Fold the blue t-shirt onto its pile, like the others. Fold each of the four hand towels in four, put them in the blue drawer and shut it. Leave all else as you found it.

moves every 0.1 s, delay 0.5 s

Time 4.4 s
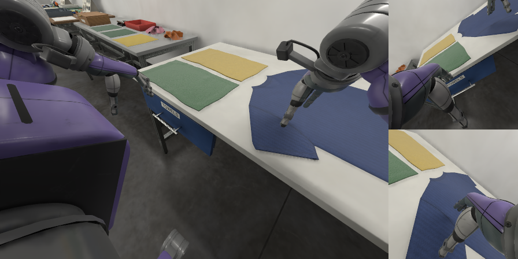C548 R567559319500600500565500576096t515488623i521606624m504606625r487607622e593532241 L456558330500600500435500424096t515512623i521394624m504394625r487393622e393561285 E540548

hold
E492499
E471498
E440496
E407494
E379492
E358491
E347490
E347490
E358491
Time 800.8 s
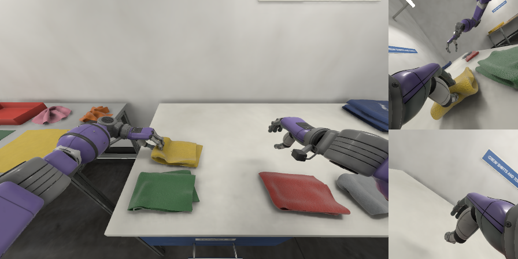C541 R574582335500591542500458591046t514517624i521577626m504578626r487578621e624550235 L459613350552585500415552500006t516460622i523439625m506439625r490457556e416567283 E500540

hold
hold
L499499500t501485495i499510497m499509496
L497499500500499500500t501486495
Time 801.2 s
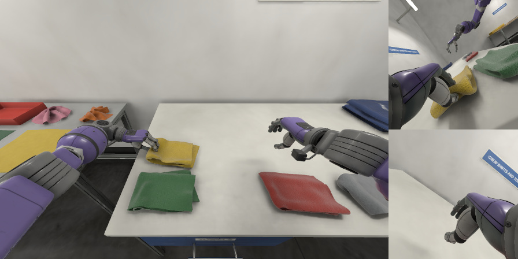C541 R574582335500591542500458591046t514517624i521577626m504578626r487578621e624550235 L453615350555584500416555500007t516460622i523439625m506439625r490457556e420566287 E500540

L497499500500498500500t501491497i499507498m500507497r500501502
L497499500t500501500i500503499m500502499r500502506
L496498500500498501500t499511502i500496500m500495500r500503507
L496499500t499508501i500499500m500498500r500502507
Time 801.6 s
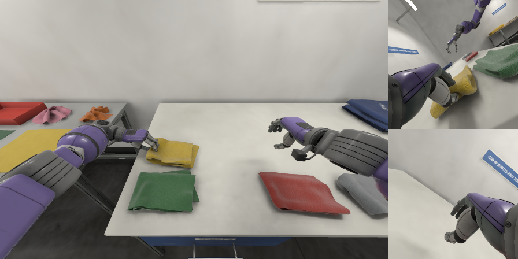C541 R574582335500591542500458591046t514517624i521577626m504578626r487578621e624550235 L453615350554584500416554500007t516460622i523438625m506439625r490457556e420566287 E500540

L497499499t499513501i500493500m500492500r500500505
L497498500500499500500t500505500i500498500m500498500
L497498500500498500500t500507500i500494500m500494500
L496499500500498501500t500501500i500499500m500499500
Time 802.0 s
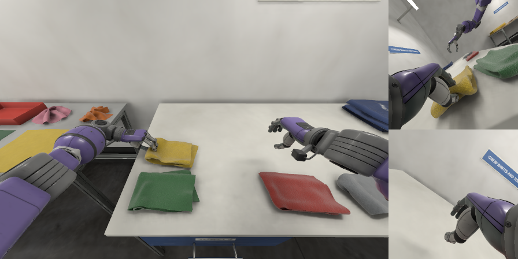C541 R574582335500591542500458591046t514517624i521577626m504578626r487578621e624550235 L452614350554584502416554498012t515465624i524438625m506438625r490459561e417566285 E500540

L495498499500497501500t500506500i500493500m500494500
L493497499499496501500t500501500i500498500m500498500
L493496499500496501500t500506500i500493500m500493500e486497491
L493496499500496502500t500501500i500499500m500499500e485496491
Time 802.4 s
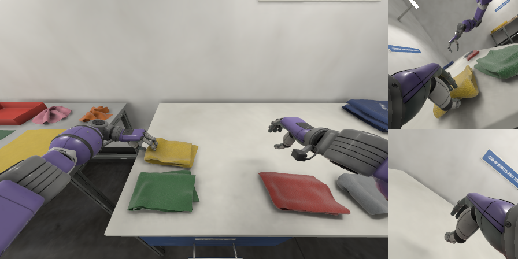C541 R574582335500591542500458591046t514517624i521577626m504578626r487578621e624550235 L450614350553585502416553497027t515474625i523433625m506433625r490460566e416566284 E500540

L493496498500496502500t501507500i500494500m500494500
L493497498500496502500t501502500i500499500m500499500
L492496499500496501500t500507500i500493500m500493500
L493495499499496501500t500505500
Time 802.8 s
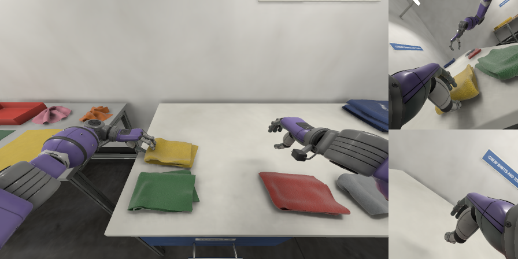C541 R574582335500591542500458591046t514517624i521577626m504578626r487578621e624550235 L448613350552585504415552492035t515478624i523428626m506428625r490459566e411567280 E500540

L495488497499493503500
L496480495499490504500
L497475494499488504500
L498475494499488503500
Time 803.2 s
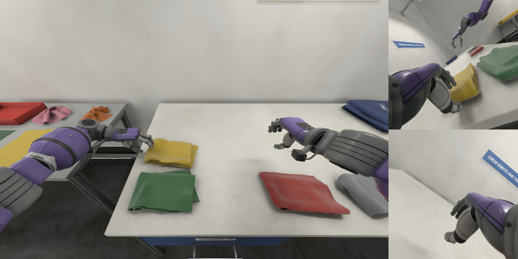C540 R574582335500591542500458591046t514517624i521577626m504578626r487578621e624550235 L445611349549587508414549487045t515483625i524423626m506423625r490459566e404566275 E500540

L498476494499488503500
L498476495498488503500
L498475495498488504500
L498477495499490503500
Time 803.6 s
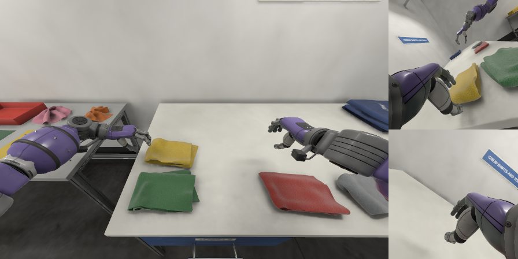C541 R574582335500591542500458591046t514517624i521577626m504578626r487578621e624550235 L443605348544589511414545477054t515488625i524419626m506419625r490459566e398564270 E500540

L499486496500494502500
L500495499
L500500500e499496500
hold
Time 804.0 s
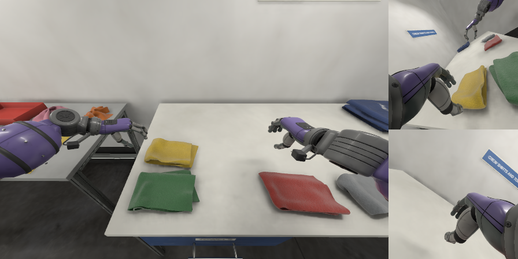C541 R574582335500591542500458591046t514517624i521577626m504578626r487578621e624550235 L441594346535592517418539458054t515488625i524419626m506418625r490459566e387556259 E500540

hold
B499500500
B495500500
B487500500
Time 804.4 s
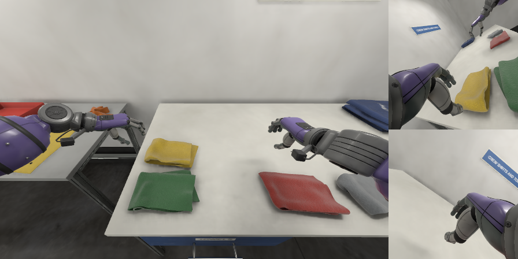C541 R574582335500591542500458591046t514517624i521577626m504578626r487578621e624550235 L441590345532593519420537454054t515488625i524419626m506418625r490459566e385553257 E500540

B477500500
B467500500
B458500500
B451500500
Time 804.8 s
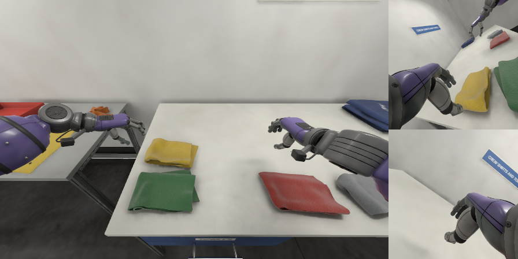C541 R574582335500591542500458591046t514517624i521577626m504578626r487578621e624550235 L441590345532593519420537454054t515488625i524419626m506418625r490459566e384552256 E500540

B444500500
B439500500
B435500500
B432500500
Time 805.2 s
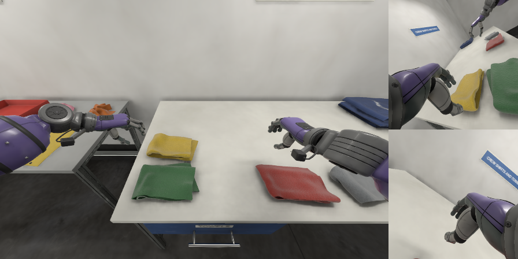C541 R574582335500591542500458591046t514517624i521577626m504578626r487578621e624550235 L441590345532593519420537454054t515488625i524419626m506418625r490459566e384553257 E500540

B430500499
B429500499
B431500500
B435500500
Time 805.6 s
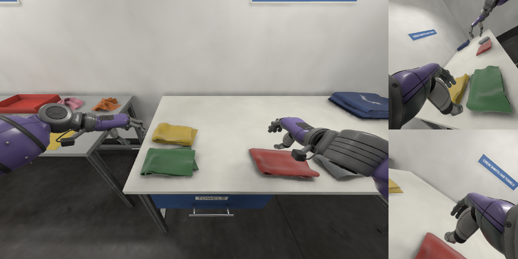C541 R574582335500591542500458591046t514517624i521577626m504578626r487578621e624550235 L441590345532593519420537454054t515488625i524419626m506418625r490459566e384553257 E500540

B439500500
B444500500
B449500500
B455500500
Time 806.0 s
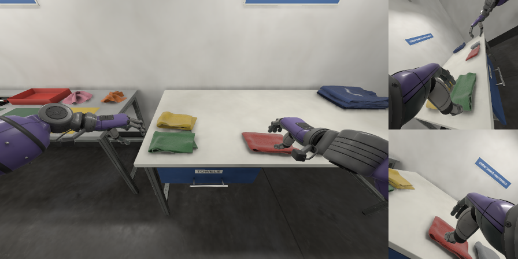C540 R574582335500590543500457590046t514517624i521577626m504578626r487578621e624550236 L441590345532593519420538454054t515488625i524419626m506418625r490459566e384553257 E500540

B465500500
B473500500
B483500500
hold
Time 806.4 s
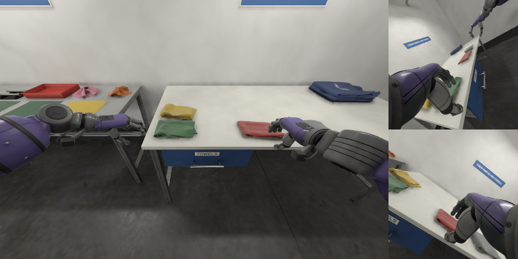C540 R574582335500591542500458591046t514517624i521577626m504578626r487578621e624550235 L441590345532593519420537454054t515488625i524419626m506418625r490459566e384553257 E500540

hold
hold
hold
hold
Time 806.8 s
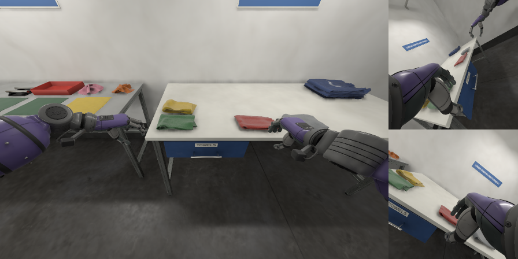C540 R574582335500590543500457590046t514517624i521577626m504578626r487578621e624550236 L441590345532593519420538454054t515488625i524419626m506418625r490459566e384553257 E500540

hold
hold
hold
Li500499500
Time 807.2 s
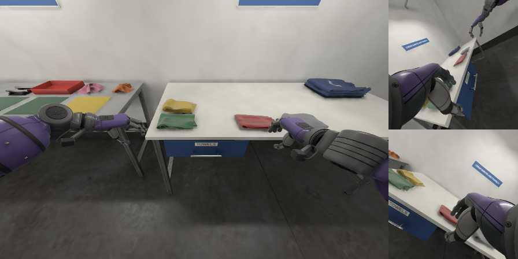C541 R574582335500591542500458591046t514517624i521577626m504578626r487578621e624550235 L441590345532593519420537454054t515488625i524419626m506418625r490459566e384553257 E500540

Lt500505501i500494501m500497500r500501504
Lt500514501i499488501m499489501r499502521
Lt500520499i498480499m498481500r498478548
Lt500519498i498482498m498479500r497442551
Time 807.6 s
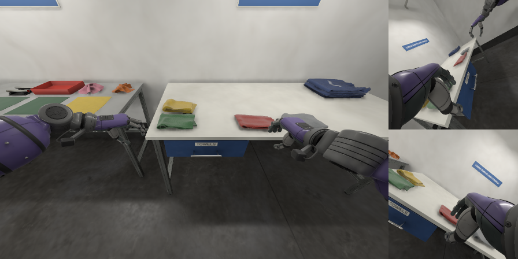C541 R574582335500591542500458591046t514517624i521577626m504578626r487578621e624550235 L441590345532593519420537454054t515488625i524419626m506418625r490459566e384553257 E500540

Lr498439533
hold
Lr500480498
Lr500490499
R496504501i500499500m500499500r500499500 L501500500500498500500r500494499
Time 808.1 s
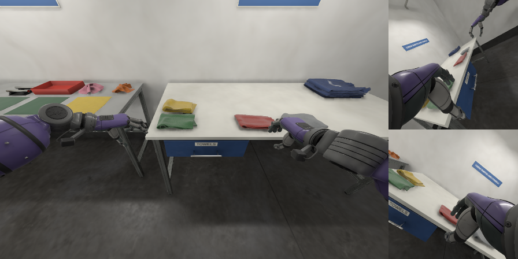C541 R574582335500591542500458591046t514517624i521577626m504578626r487578621e624550235 L441590345532593519420537454085t515503625i522402626m505404626r489454602e384553257 E500540

R487511504 L502500501499495501500
R480517507501500500500t501501500 L503500502498493501500
R478519508 L504498503499492501500
R478520507501500500500t501502500i500498500m500499500r500499500 L504499502499491501500
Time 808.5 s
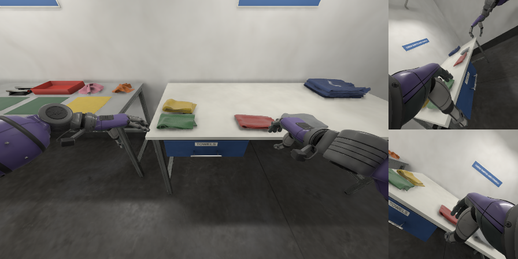C541 R574582335500591542500458591046t514517624i521577626m504578626r487578621e624550235 L441590345532593519420537454096t515512623i522395624m504394626r487395622e384553257 E500540

R477520507501500500500t500501500i500499500 L504499501499491501500
R477520507502500500500t500502500i500498500r500498500 L504499502499492501500
R477520507t500501500m500499500 L504498502499492501500
R478519507501500500500t500501500i500498500 L504499502498492501500
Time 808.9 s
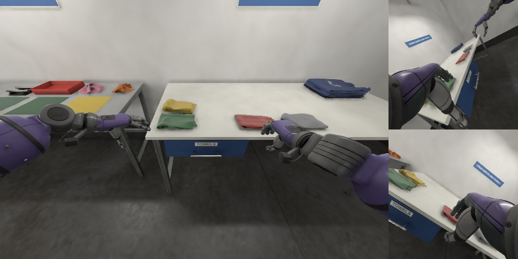C541 R567589338500590543500457590044t515517624i521576626m504577626r487577622e620561240 L442590346529593520424536446096t515512623i521395624m504394626r487393621e384551256 E500540

R478519507501500500500i500499500m500498500 L504499502498492501500
R477520507501500500500t500501500i500498500m500499500r500499500 L504499502499492501500
R478520508501500500500i500500499m500499500e480518509 L504499502499491501500
R478519507502500500500t500501500i500499500m500499500r500498500e481516508 L504499502499492501500
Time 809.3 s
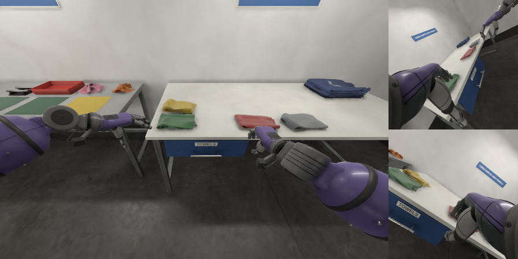C541 R558596340500589545500455589042t515518624i521575626m504576626r487576622e614571244 L443590346526594522430534437096t515512623i521395624m504394626r487393621e383550255 E500540

R478519507t500501500r500499500 L504498502499492501500
R478520507501500500500t500501500r500499500 L504499502498492501500
R478519507t500506499i500497499m500498499 L504499502498491501500
R477520507501500500500t500501500i500499500m500499500r500499500 L504499502499491501500e502497505
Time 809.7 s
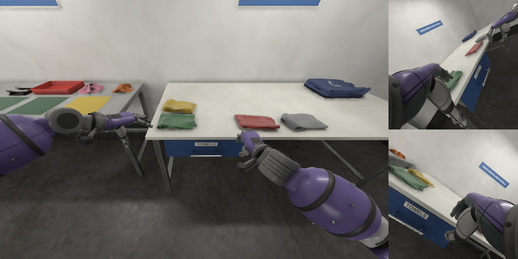C541 R548605344500589546500454589039t515519624i521573625m504574625r487575622e603583248 L445589347521595522439531427096t515512623i521395624m504394626r487393621e383548256 E500540

R478519507t500504500i500497500m500498500 L504499502499492501500
R477520507501500500500t500500501i500500501r500498500 L504499502499492501500
R478519507502500500500t500503500i500499500 L505499502499492501500
R478519507t499500500m500499500 L504499502498492501500
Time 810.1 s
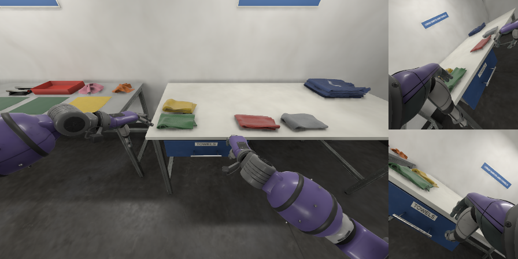C541 R538614347500588547500453588036t515521624i521572625m504573625r487573622e594590251 L447589348517596522448528419096t515512623i521395624m504394626r487393621e383548257 E500540

R478519507501500500500 L504499502498492501500
R480519508t500499500e480506506 L504499503499491501500
R488517510 L504499503499491501500
R492517512 L505499502499492501500
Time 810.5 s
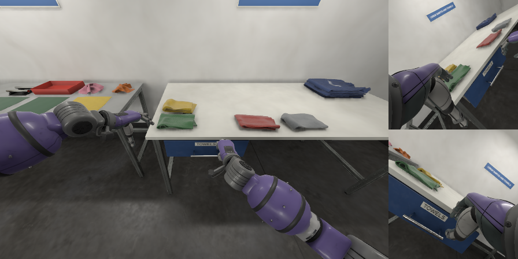C541 R528622350500587549500451587032t515524625i521570626m504571625r487572621e583596253 L448588349513597523458526413096t515512623i521395624m504394626r487393621e384548259 E500540

R494516512 L504499502499492501500
R494516512 L504499502499492501500
R494516512 L504499502498492501500
R495516512 L503499502499493501500
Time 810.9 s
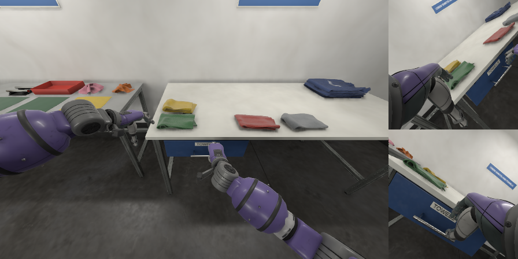C541 R521630354500587550500450587032t515524624i521570625m504571625r487571621e575599255 L450588350509597522469523408096t515512623i521395624m504394626r487393621e387549262 E500540

R495516512
R495515511
R497513509
R499511507
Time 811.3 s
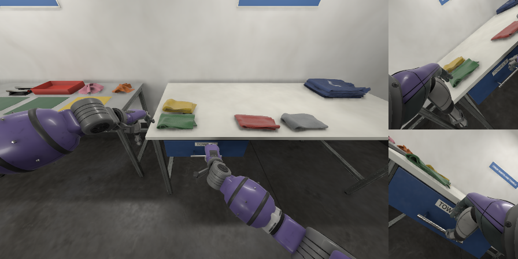C541 R518637359500587550500450587032t515524624i521570625m504571625r487571621e569600258 L451588351505598521480521404096t515512623i521395624m504394626r487393621e389551266 E500540

R500511507
R501511507
R500511507
R500511506
